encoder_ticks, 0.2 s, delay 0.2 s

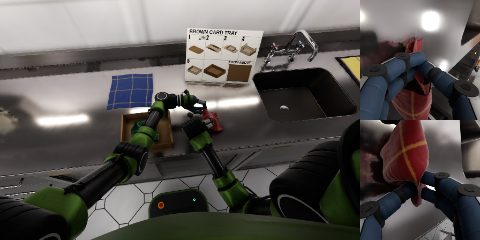R joints -24 -11 118 -14 -93 93, 453 -212 73, 42 -70 -58, 1 -63 77, 1, tips 0 -11 145, 12 7 146, -12 6 146. L joints -23 29 49 95 -71 80, 556 -212 62, -10 -77 -63, 0 -63 78, 0, tips 0 5 146, 12 -3 146, -12 -7 149. Torso joints 725. Base. Camera 98 -10 813, 48 -7 -88, -15 -99 0
1779,1921,3396,1885,994,3105,1,0,-11,145,12,7,146,-12,6,146,1781,2373,2609,3134,1236,2961,0,0,5,146,12,-3,146,-12,-7,149,725,0,0,2048

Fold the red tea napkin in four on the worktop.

1743,1931,3365,1884,1009,3147,0,0,-1,141,12,1,143,-12,-1,143,1804,2360,2614,3118,1216,2960,0,0,-6,141,12,2,143,-12,5,143,725,0,0,2048
